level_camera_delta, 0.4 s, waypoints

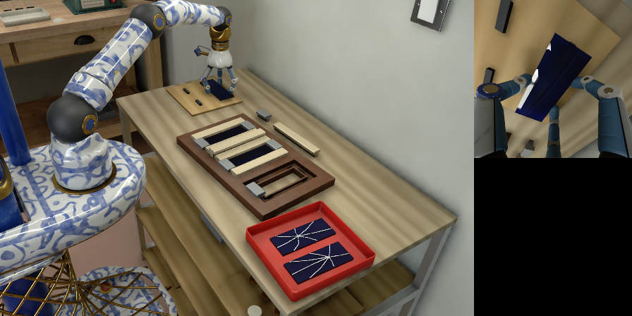R -40 725 1405, -1 100 0, 85 1 53, 66, tips 0 -45 146, 32 21 146, -33 22 146. Base. Camera 1592, 2 59 80, 100 -3 0

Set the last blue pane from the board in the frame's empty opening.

R503454492500497500485t500515497i495488498m505488498
